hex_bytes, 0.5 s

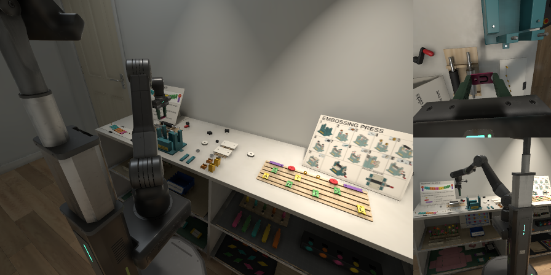R -299 503 1192, 1 100 0, -54 0 -84, 45. Base. Camera 654, 1 49 87, 100 -1 0

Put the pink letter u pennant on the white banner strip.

2EFAC6A177EA8017E6AEA800800800
